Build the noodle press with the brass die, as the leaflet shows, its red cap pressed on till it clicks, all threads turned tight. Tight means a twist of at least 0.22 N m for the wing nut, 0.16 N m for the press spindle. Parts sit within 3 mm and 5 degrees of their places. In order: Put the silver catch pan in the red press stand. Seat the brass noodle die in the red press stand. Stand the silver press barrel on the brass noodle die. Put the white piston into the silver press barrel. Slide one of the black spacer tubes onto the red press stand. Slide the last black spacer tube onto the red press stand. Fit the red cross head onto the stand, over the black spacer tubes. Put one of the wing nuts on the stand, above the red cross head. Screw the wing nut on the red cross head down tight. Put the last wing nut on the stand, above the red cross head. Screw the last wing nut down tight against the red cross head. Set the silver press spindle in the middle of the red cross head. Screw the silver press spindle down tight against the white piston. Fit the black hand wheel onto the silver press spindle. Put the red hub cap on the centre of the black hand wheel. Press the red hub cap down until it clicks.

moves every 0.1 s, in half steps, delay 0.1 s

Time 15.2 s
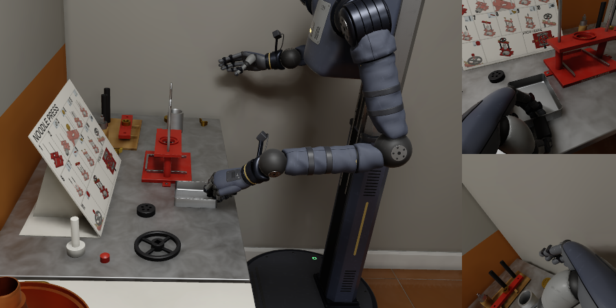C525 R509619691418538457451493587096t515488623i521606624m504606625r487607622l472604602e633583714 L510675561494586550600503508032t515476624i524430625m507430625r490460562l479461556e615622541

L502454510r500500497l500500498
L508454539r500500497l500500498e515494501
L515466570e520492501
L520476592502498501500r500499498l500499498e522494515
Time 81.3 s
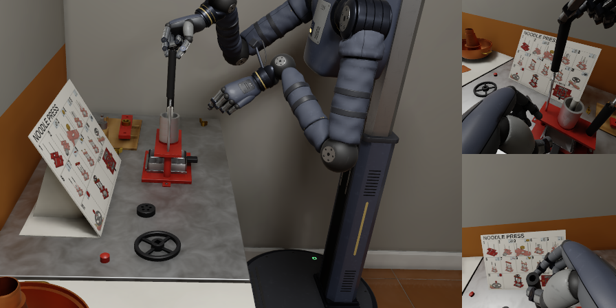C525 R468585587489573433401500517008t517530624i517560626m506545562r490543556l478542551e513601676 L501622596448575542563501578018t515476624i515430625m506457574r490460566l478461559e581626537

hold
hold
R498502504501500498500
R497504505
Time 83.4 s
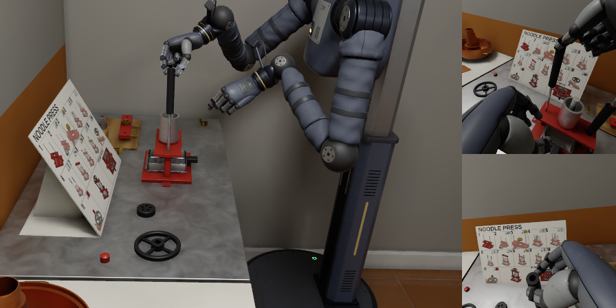C525 R467600587489574433401501517008t517530624i517560626m506545562r490543556l478542551e521608680 L501622596448575542563501578018t515476624i515430625m506457574r490460566l478461559e581626537

R500578500e532522516
R500570500e530520512
R500560500e527516509
R500550500e522512506
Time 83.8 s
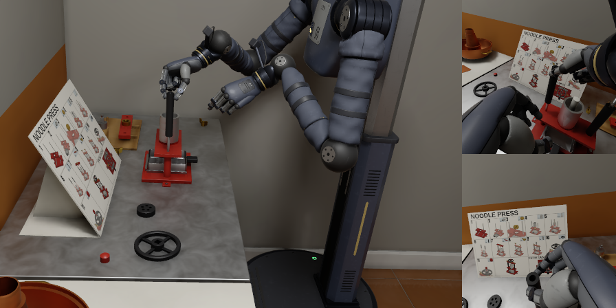C525 R467617587489574433401501517008t517530624i517560626m506545562r490543556l478542551e528612684 L501622596448575542563501578018t515476624i515430625m506457574r490460566l478461559e581626537

R499544502
R499536502
R500526500
R500516500
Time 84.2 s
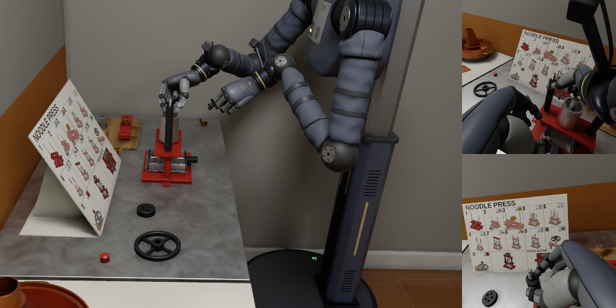C525 R467627587489574433401501517008t517530625i517560626m506545562r490543556l478542551e532615685 L501622596448575542563501578018t515476624i515430625m506457574r490460566l478461559e581626537

hold
hold
R500502500501500498500t501511497i500490497
Rt499500500i500499500
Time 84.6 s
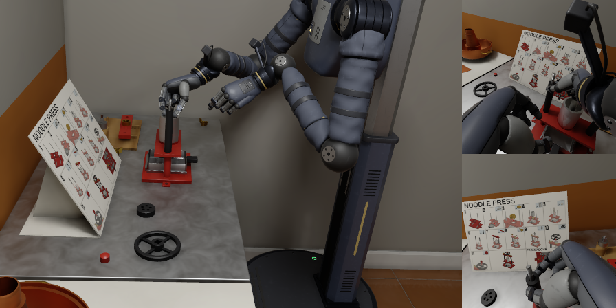C525 R467628587489573433401501517008t518530625i518560625m506545562r490543556l478542551e533615685 L501622596448575542563501578018t515476624i515430625m506457574r490460566l478461559e581626537

Rt500499500i500501500
Rt500498500i501503500
Rt500497500i500504500
Rt499493500i500509500m500499503r500499502l500499501
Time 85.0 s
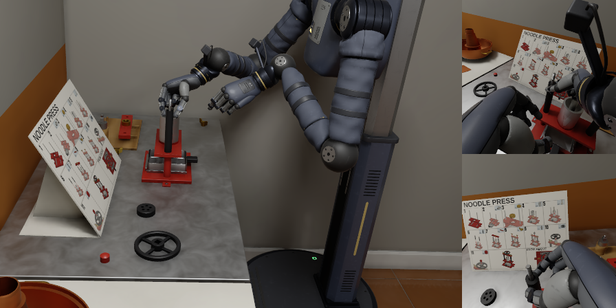C525 R467628587490574433401502517012t518527625i517562626m506545562r490543556l478542551e532615685 L501622596448575542563501578018t515476624i515430625m506457574r490460566l478461559e581626537

R500498500t498494500i498508500m500499507r500497503l501498505
Rt498497500m500498507r500499505l500499504
Rm500500506r500499503l501498504
Rm500500505r500500502l501499504
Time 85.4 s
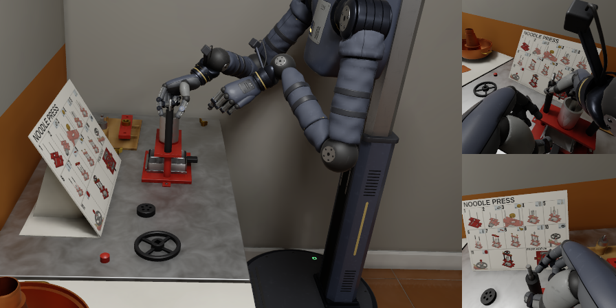C525 R467628587490574433401502517021t516521625i516571626m506543569r490541559l478540554e532615685 L501622596448575542563501578018t515476624i515430625m506457574r490460566l478461559e581626537

Rm500500502r500500502l501499504
Rm500500502r500500502
Rr500500502
Rr500500502
Rr500500502
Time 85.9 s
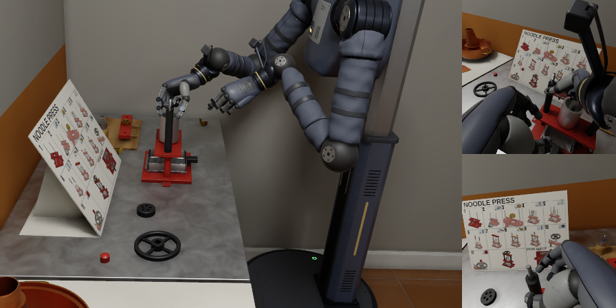C525 R467628587490574433401502517021t516521625i516572626m506543573r490541564l479539559e532615685 L501622596448575542563501578018t515476624i515430625m506457574r490460566l478461559e581626537

Rm500500501r500500502
hold
R502488510 L494498484500508500500
R504464524 L485496457500520500500
R505440531 L477492433500528500500
R505424522e473478518 L473490422500534500500
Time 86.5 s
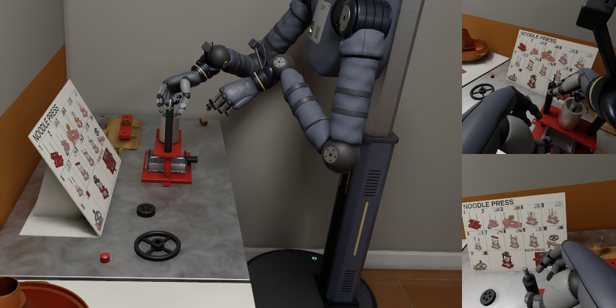C525 R468623591490574433401501517021t515521625i516572626m506543574r490541566l479539559e531614688 L499622591452575546570501571018t515476624i515430625m506457574r490460566l478461559e581622524

R503418512e466474506 L473490422500536500500
R500422504e465476494 L475490428500534500500
R500430500e469480487 L478492436501528498500
R500440500e471482486 L481492444503526499500
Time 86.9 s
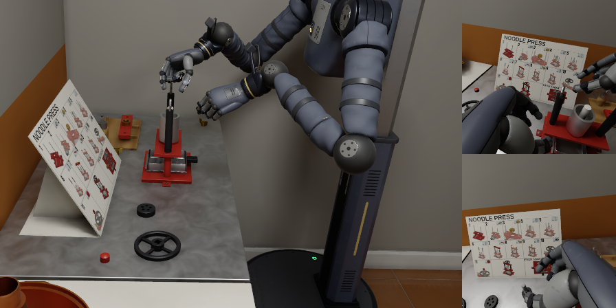C525 R468608593490574433401501517021t515521625i516572626m506543574r490541566l479539559e526610688 L494620577464575556584501554018t515476624i515430625m506457574r490460566l478461559e581609503

R500458500e478486489 L486492460502518501500
R499480502e490492497 L494496481500508500500
L499500497
hold
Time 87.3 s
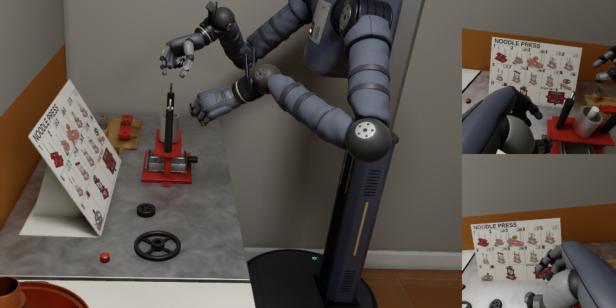C525 R468599593490574433401502517021t515521625i516572626m506543574r490541566l479539559e521606686 L491619569472574561591500542018t515476624i515430625m506457574r490460566l478461559e582596491

hold
B505500500
R501500498 B517500500
B531500500
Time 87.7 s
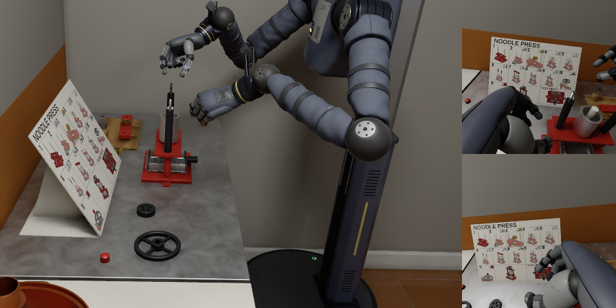C525 R467599593489574433401501517021t515521625i516572626m506543574r490541566l479539559e519607686 L491619569471574560591501542018t515476624i515430625m506457574r490460566l478461559e579596491

B539500500
B537500500
B525500500
hold
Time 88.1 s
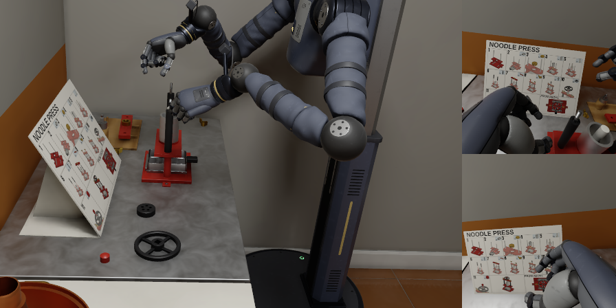C525 R450600592490574433401502517021t515521625i516572626m506543574r490541566l479539559e504607685 L473620567472575560591500542018t515476624i515430625m506457574r490460566l478461559e564596489

hold
hold
hold
hold
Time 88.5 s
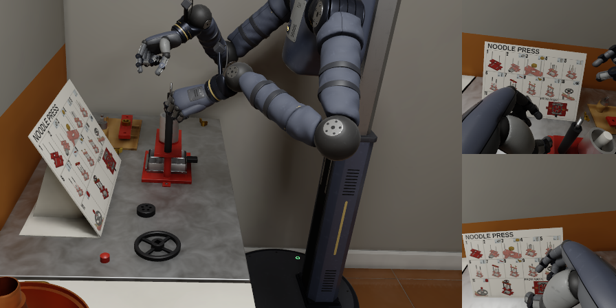C525 R452598592490574433401501517021t515521625i516572626m506543574r490541566l479539559e504606685 L475618567471574560591501542018t515476624i515430625m506457574r490460566l478461559e564596489

hold
hold
hold
hold
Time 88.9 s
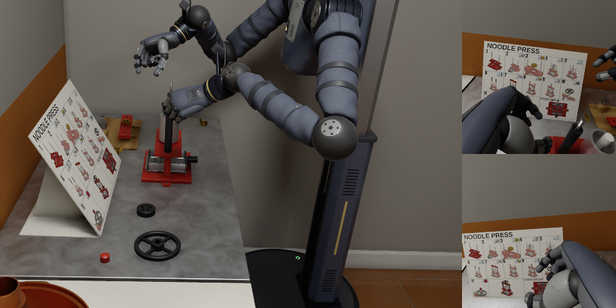C525 R450600592490574433401502517021t515521625i516572626m506543574r490541566l479539559e504607685 L473619567472575560591500542018t515476624i515430625m506457574r490460566l478461559e564596489

hold
R495504502
R487508509498502499500
R472516524496508498500e520516505
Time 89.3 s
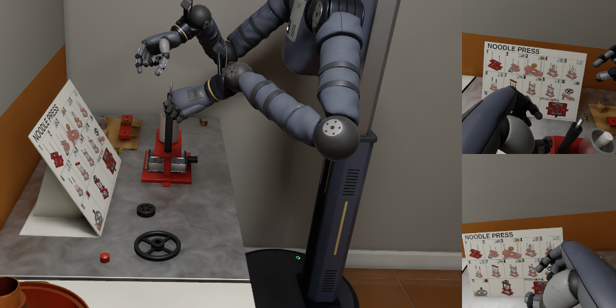C525 R451599592490574433401502517021t515521625i516572626m506543574r490541566l479539559e504607685 L474619567472575560591500542018t515476624i515430625m506457574r490460566l478461559e564596489

R450530547492514498500e536528509
R432550571492518498500e552534517
R421572602492524498500e565538521
R422592631495530497500e577540524
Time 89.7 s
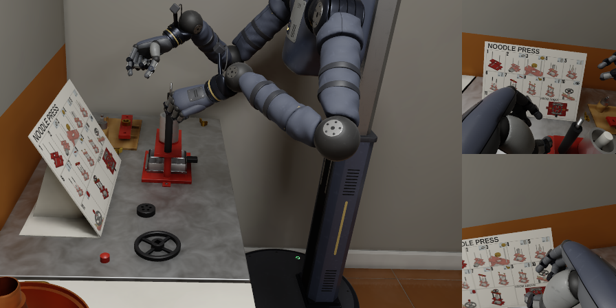C525 R441606601485571431403504525021t515521625i516572626m506543574r490541566l479539559e511611687 L474619567472574560591500542018t515476624i515430625m506457574r490460566l478461559e564596489

R432610658500532500500e585538526
R448622679504534500500e590532526
R472626689509534500500e590526526
R495620687513530500500e584518523
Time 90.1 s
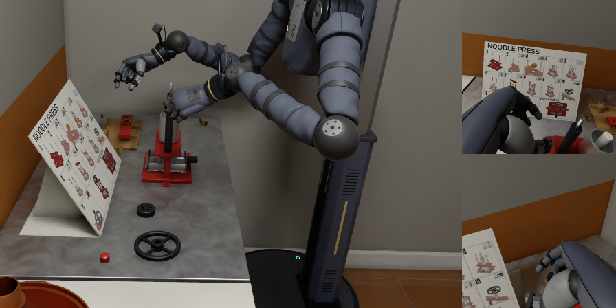C525 R426628633471570435411506546021t515521625i516572626m506543574r490541566l479539559e528619693 L474619567472574560591500542018t515476624i515430625m506457574r490460566l478461559e564596489

R511604668514526498500e574512518
R520582637514522498500e557508515
R520556596512514499500e540506509
R513528551507508499500
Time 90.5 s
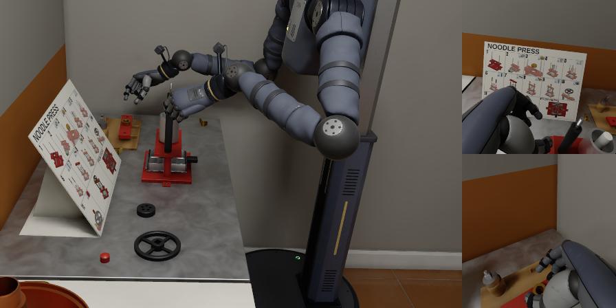C525 R427650669461576448422502562021t515521625i516572626m506543574r490541566l479539559e543621698 L474619567472575560591500542018t515476624i515430625m506457574r490460566l478461559e564596489

R506508516
R500500500
hold
hold
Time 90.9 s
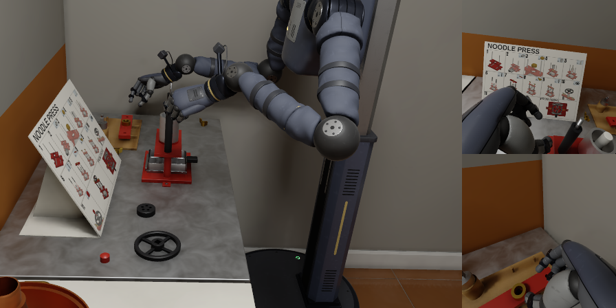C525 R428654676459578452424500565021t515521625i516572626m506543574r490541566l479539559e546622698 L474619567472574560591500542018t515476624i515430625m506457574r490460566l478461559e564596489

hold
R499522497t499499500i499501500
R495544491t499495500i499505500
R489554481
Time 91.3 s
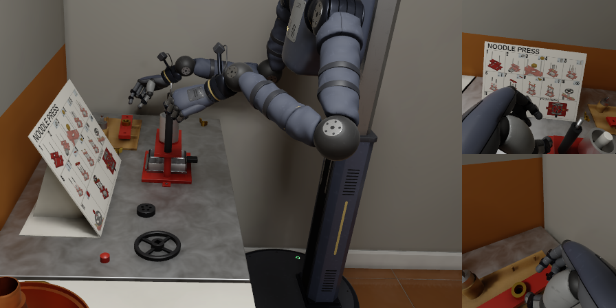C525 R428657676459578452424500565022t515521625i515572626m506543574r490541566l479539559e546622697 L474619567472574560591500542018t515476624i515430625m506457574r490460566l478461559e564596489

R479548474499500502500
R477538473
R479532474
R482524478
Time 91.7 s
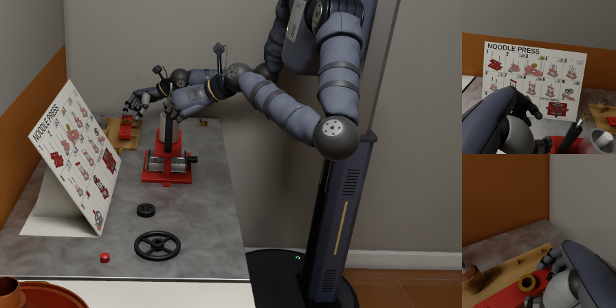C525 R424667671459577452424500565028t514517625i515577626m506543574r490541566l479539559e543624691 L474619567472575560591500542018t515476624i515430625m506457574r490460566l478461559e564596489

R486520482
R493512492
hold
hold
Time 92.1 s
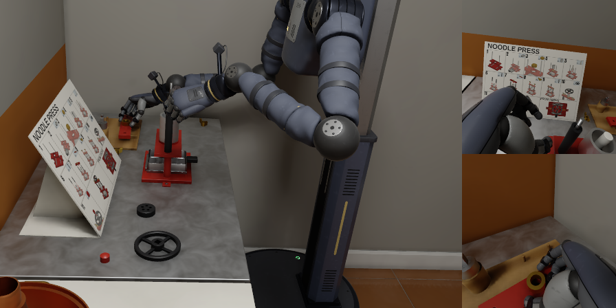C525 R421671667459577452424500565028t514517625i515577626m506543574r490541566l479539559e539624687 L474619567472574560591500542018t515476624i515430625m506457574r490460566l478461559e564596489

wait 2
Rt500507500i500494500
Rt500508500i500493500
Rt500503499i500493499
Rt501507499i501494499
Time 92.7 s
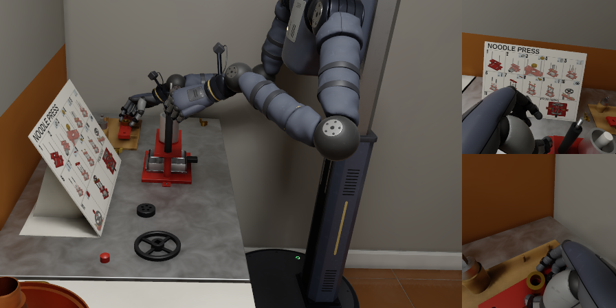C525 R421670667459577452424500565024t514520625i515573626m506543574r490541566l479539559e540624687 L474619567472574560591500542018t515476624i515430625m506457574r490460566l478461559e564596489

R500496500t501507498i501494498m500500498r500500498l500501499
R501476498m500500497r500500497l501500498
R504452493t501507499i501493499m500500497l501500497
R515430478t500506499i500494499m500500497r500500497
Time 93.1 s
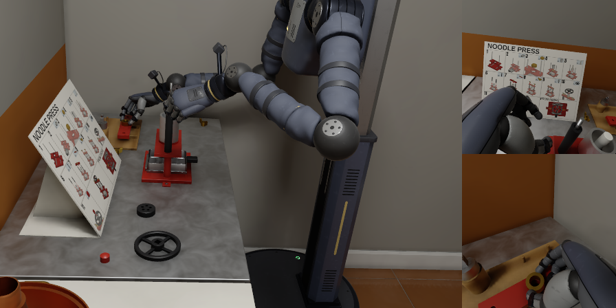C525 R422667667459577452424500565013t515527623i516566624m506543572r490541563l479539558e540624687 L474619567472575560591500542018t515476624i515430625m506457574r490460566l478461559e564596489

R527422462t500505499i500495499m500500497r500500497l500500498e521504497
R534420454t499498501i499502501m500500504r500500504l500500503
R522448468t499499502i499501502
R508482488r500500504
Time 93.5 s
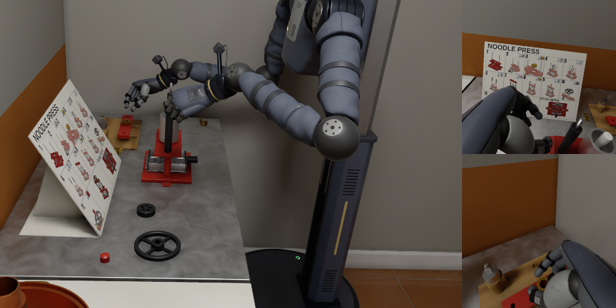C525 R426653661459577452424499565007t515531623i516562624m506543570r490540562l479539556e544625686 L474619567472574560591500542018t515476624i515430625m506457574r490460566l478461559e564596489

Rt500504500i500496500m500501501
Rt500505500i500494500
R500500500t500505500
Rt500504500i501495500
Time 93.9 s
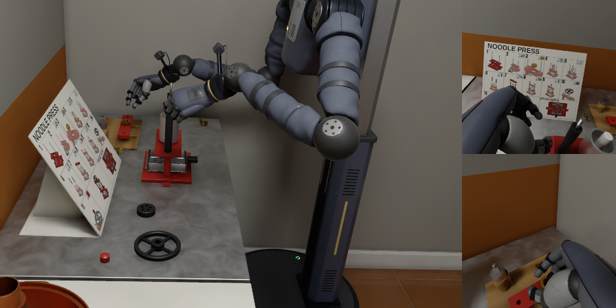C525 R427650659459577452424500565005t515533624i515561626m506544574r490540566l479539559e544625685 L474619567472575560591500542018t515476624i515430625m506457574r490460566l478461559e564596489

Rt500504500i501494500
Rt500504500i501494500
Rt500504500i501494499
R501506512t500492500i499509499
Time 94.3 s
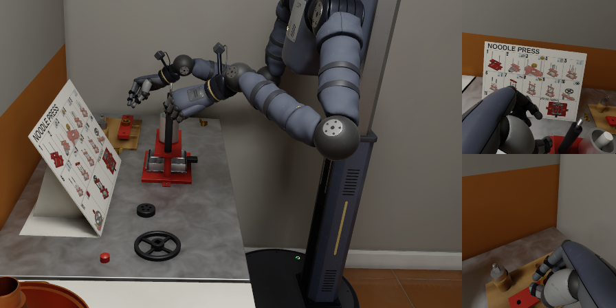C525 R427650659459577452424500565000t515538624i516554626m506544574r490540566l479539559e544625685 L474619567472574560591500542018t515476624i515430625m506457574r490460566l478461559e564596489

R502522532t500483500i498521500
R504534551t500476500i498527500
R503540557
R502538555501500498500
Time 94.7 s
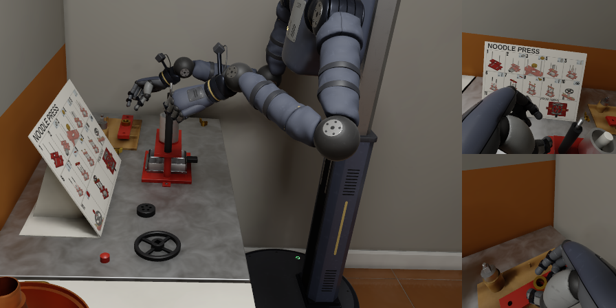C525 R428655667459577452424500565026t515519625i515576626m506544574r490540566l479539559e546624691 L474619567472574560591500542018t515476624i515430625m506457574r490460566l478461559e564596489

R502532550
R502524537
R503512517
hold
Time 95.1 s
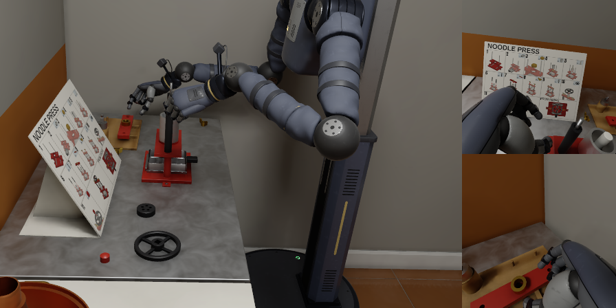C525 R428662676459578452424500565034t515513625i515580625m506544574r490540566l479539559e547623695 L474619567472574560591500542018t515476624i515430625m506457574r490460566l478461559e564596489

hold
hold
hold
R487514485t500503500i500497500
R476526471t500505500i500496500
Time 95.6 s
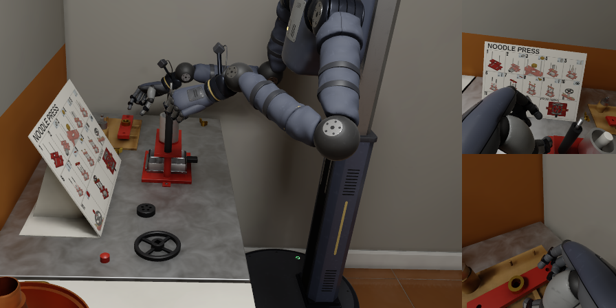C525 R428662676459578452424500565034t515513625i515580625m506544574r490540566l479539559e547623695 L474619567472574560591500542018t515476624i515430625m506457574r490460566l478461559e564596489

R472532466t500512499i501489499m500500498r500500498l500500498
R475530470t500504500i501496500m499500500r500499500l500500501
R481526475t500498500i500502500m500500501r500500501l500500501
R488522483m500500501r500500501
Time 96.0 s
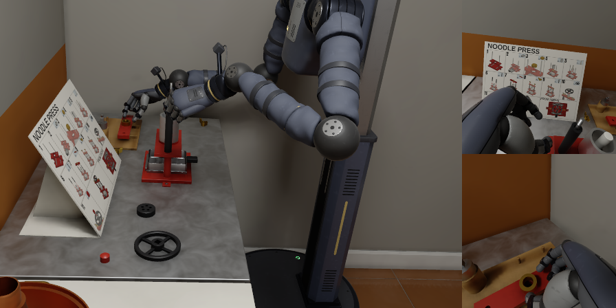C525 R423668669460578452424500565022t515521624i516573625m506544574r490540565l479539559e540624687 L474619567472575560591500542018t515476624i515430625m506457574r490460566l478461559e564596489

R493512492
hold
hold
hold
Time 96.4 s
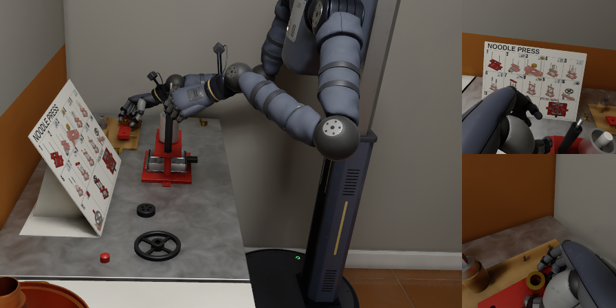C525 R421671667459578452424500565028t515517624i515577625m506544574r490540566l479539560e539624685 L474619567472574560591500542018t515476624i515430625m506457574r490460566l478461559e564596489

Rt500506500i500495500
hold
Rt500501500
Rt500505499i500496499
Rt501515497i501486497m500500498r500500498l500500498
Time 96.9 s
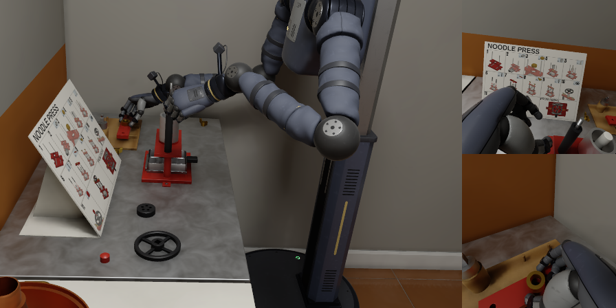C525 R421671667459578452424500565024t515520624i515574625m506544574r490540566l479539560e539624685 L474619567472574560591500542018t515476624i515430625m506457574r490460566l478461559e564596489

Rt502525494i503477494m500500497r500500497l501500497
R501488498t502527493i503475493m500500497r500500497
R502466496t502519495i502482495m500500497r500500497l501501497
R509438487499500502500t502519494i502481494m500500497r500500497e513500511
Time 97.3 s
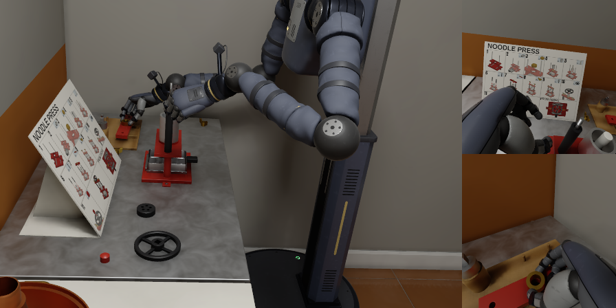C525 R422668667460578452424500565014t514527624i515568624m506544570r490540563l479539556e540624686 L474619567472575560591500542018t515476624i515430625m506457574r490460566l478461559e564596489

R522420473t504521493i503479493m500500497r500500497l500500498
R534412459t504523493i504477493m500500497r500500497l500500498
R537408451t504524492i504476492m500500497l500500498
R537410447i504475492m500500497r500501498l500501498
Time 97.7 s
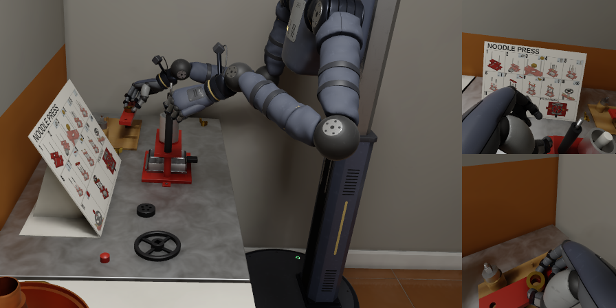C525 R427653661459578452424500565013t514528624i516568625m506544567r490540559l479540554e543625686 L474619567472575560591500542018t515476624i515430625m506457574r490460566l478461559e564596489

R537408447e504502495
R540410446m500501498r500501498l500501498e494498508
R542410447e490498497
R542414442e481498493
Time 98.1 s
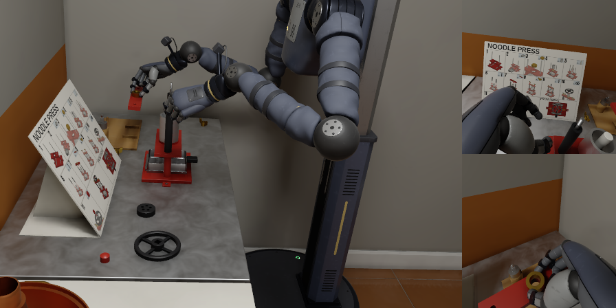C525 R435634649459578452424500565014t514527624i517567625m506544564r491541557l478541552e545626684 L474619567472575560591500542018t515476624i515430625m506457574r490460566l478461559e564596489

R543416439t506525491m500501499r499501499l500501499e474496494
R548424434e466494497
R550430429e461492492
R555442424500500500500e456492490
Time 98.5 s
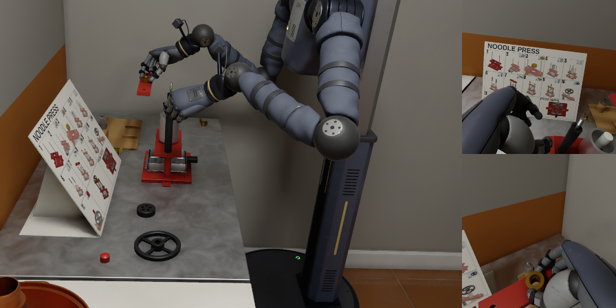C525 R445617636459578452424500565014t515528624i517567625m506545563r490542556l478542551e540625682 L474619567472574560591500542018t515476624i515430625m506457574r490460566l478461559e564596489

R557452421e453490486
R557464421e460492476
R555476424e478498458
R551484432e492504447
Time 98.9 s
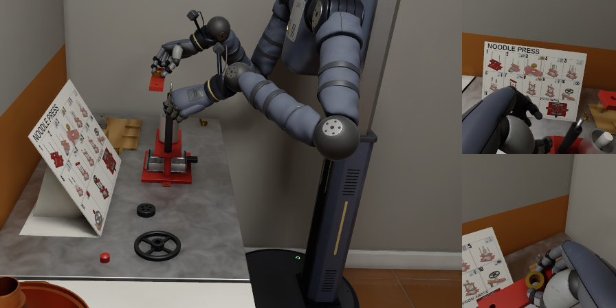C525 R456608620459577452424500565014t515528624i517568625m506546563r490542556l478542551e531623679 L474619567472575560591500542018t515476624i515430625m506457574r490460566l478461559e564596489

R546486438e500504446
R536492449e503502457
R527508462e511504477
R517514479e512504490
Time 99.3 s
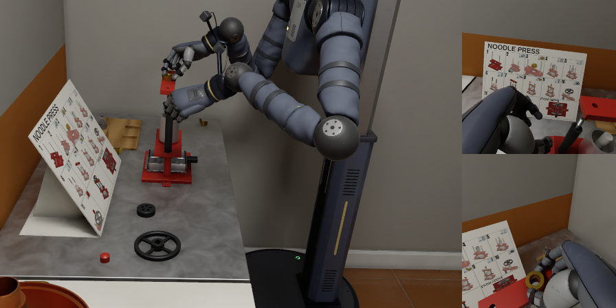C525 R465607607459578452424500565014t515528624i517568625m506546563r490542556l478542551e531624668 L474619567472574560591500542018t515476624i515430625m506457574r490460566l478461559e564596489

R508508493e507502499
Re502500501
hold
hold
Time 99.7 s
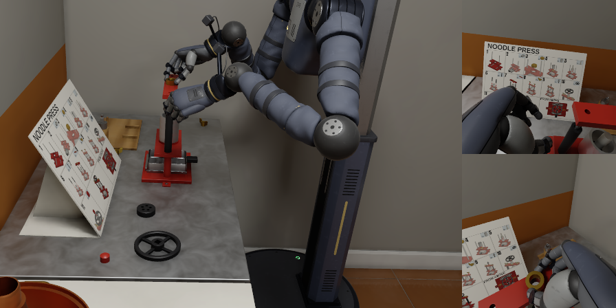C525 R467609605459578452424500565014t515528624i517568625m506546563r490542556l478542551e533625667 L474619567472575560591500542018t515476624i515430625m506457574r490460566l478461559e565596489

R500498500498500499500t505524492r500501500
R501500498496496498500
R501504498495496497500
R502508501
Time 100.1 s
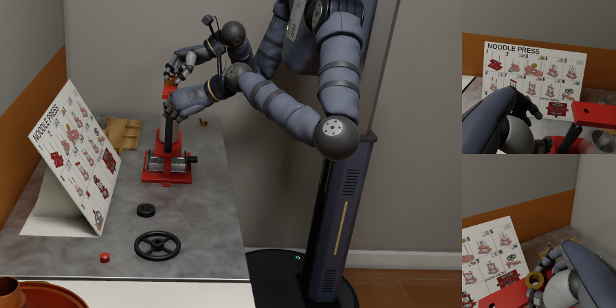C525 R467609605460577450423502564014t516528624i517567625m506546563r490543556l478542551e533625667 L474619567472574560591500542018t515476624i515430625m506457574r490460566l478461559e565596489

R501508503
R502508501
R500510500
R500510500
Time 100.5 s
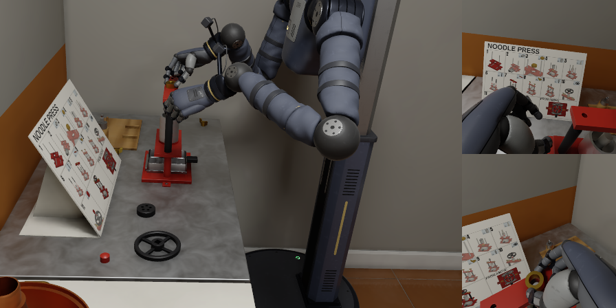C525 R467611605461577449423503564014t516528624i517567625m506546563r490543556l478542550e535625668 L474619567472574560591500542018t515476624i515430625m506457574r490460566l478461559e565596489

R502510501
R501512503
R501514503500500500500
R500514504
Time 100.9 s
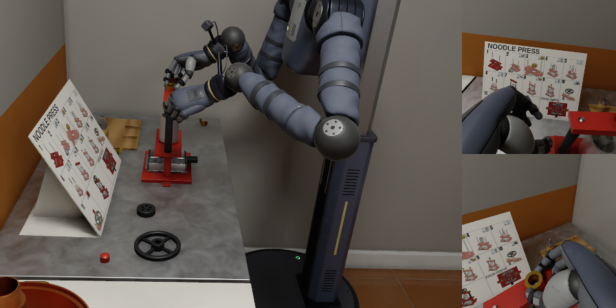C525 R467613605460576449423502563014t518527624i518567625m506546563r490543556l478542550e536626670 L474619567472574560591500542018t515476624i515430625m506457574r490460566l478461559e565596489

R499498502
R499498502501500498500
hold
hold
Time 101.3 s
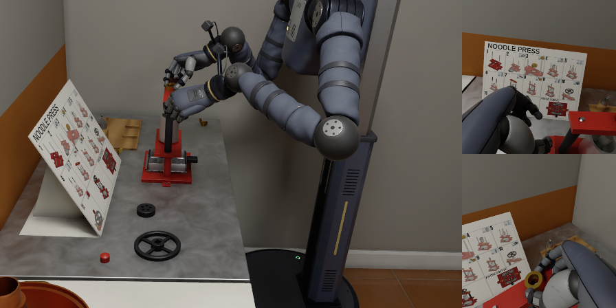C525 R467613605461577449423502563014t518527624i518567625m506546563r490543556l478542550e536626669 L474619567472574560591500542018t515476624i515430625m506457574r490460566l478461559e565596489

hold
hold
R501482503
R501468503
